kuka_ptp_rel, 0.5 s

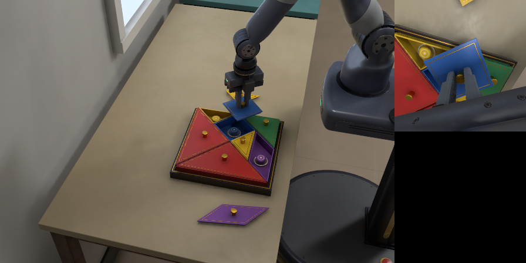R joints -21 41 105 -1 34 77, 418 133 111, 0 -1 -100, -83 -57 0, 16. Torso joints 582. Base. Camera 231 1281 1075, 21 -70 -68, -96 -27 -2

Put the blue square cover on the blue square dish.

PTP_REL {A1 -4.54, A2 4.03, A3 -5.34, A4 -0.32, A5 1.34, A6 1.31}
GRIP(0.0)
